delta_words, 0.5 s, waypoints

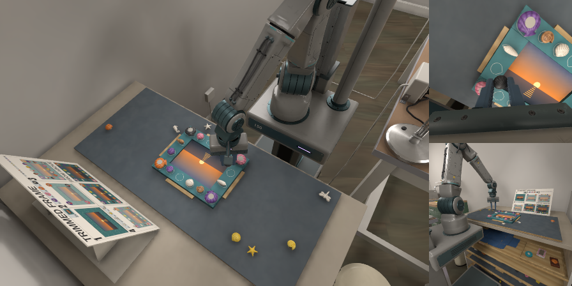R 13 771 472, 0 100 0, -100 0 -5, 24. Base. Camera 864, -3 82 58, 100 4 0

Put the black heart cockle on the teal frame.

R right 9 near 11 ccw 1 close 24 B500500500
